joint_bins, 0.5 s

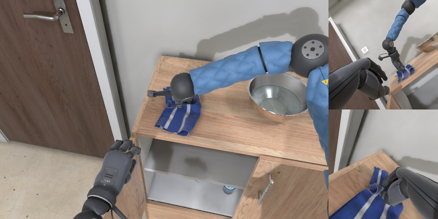R joints -31 135 29 96 78 -71 111, 633 -457 820, 1 -2 -100, 41 -91 2, 0, tips 16 46 120, 25 58 124, 6 59 123, -13 56 121. L joints 93 12 -84 80 -52 9 129, 624 -186 873, 20 -72 -67, -18 64 -75, 15, tips 17 -31 124, 25 -62 125, 6 -63 124, -14 -63 121. Torso joints 157. Camera 339 95 1513, 36 -55 -75, -85 -52 -2

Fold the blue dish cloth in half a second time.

158 123 139 121 165 103 93 0 128 128 128 128 128 128 128 128 128 128 127 128 128 128 128 128 128 128 128 39 128 128 128 128 128 128 128 128 128 128 128 128 128
